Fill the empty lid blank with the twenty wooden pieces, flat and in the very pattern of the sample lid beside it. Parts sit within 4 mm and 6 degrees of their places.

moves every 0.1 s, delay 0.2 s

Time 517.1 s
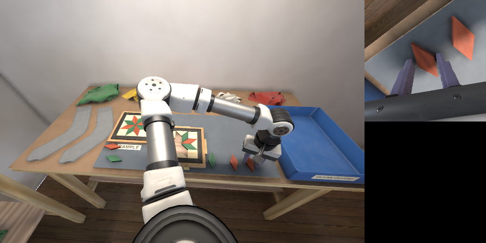C545 R571633318500600500408500539029e483561329

R500500500500500500497
R500500500500500500497
R500500500500500500497
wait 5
R500490500
R498480501
R489478505500498500500
R478484510500496500500
R464492516500495500500e461500487
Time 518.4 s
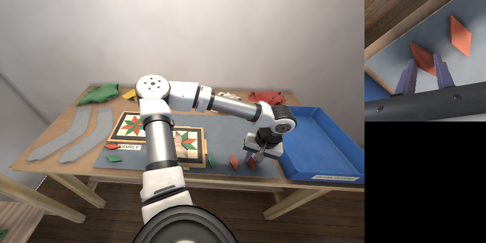C545 R571628319500600500408500539029e480558327

R453497520500494500500
R445500522500493500500
R443500524500493500500
R443500524500493500500
R442500524500493501500
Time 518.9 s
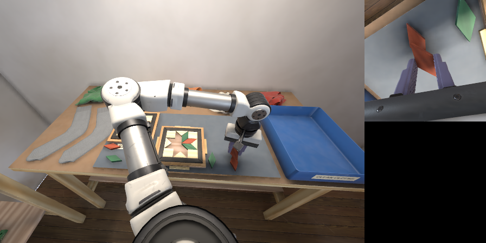C545 R549625328500600500404500529029e456558317

R442500524500493501500
R442500525500493500500
R444500524500493500500e469507469
R446501523500493501500e474507472
R453503520500493501500
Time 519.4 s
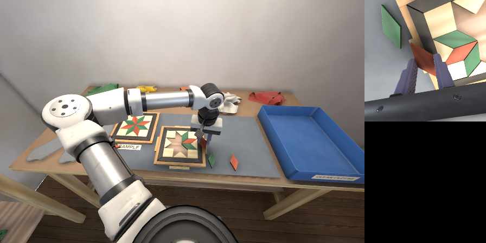C545 R518625341501600499401501517029e435560300

R461505516500494501500
R474506511500496500500
R485507507500497500500
R494505503
hold
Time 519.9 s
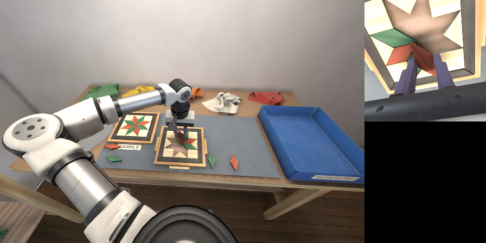C545 R498627350501600499400501506029e428563292

hold
R500502500
R500504501500500501500
R500505501
R500505500
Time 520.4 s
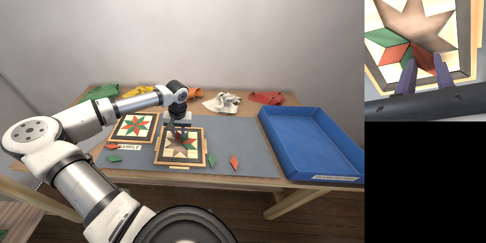C545 R497629350500600499400500506029e428564292

R500504501
R501503502
hold
R500501501500500500505
hold
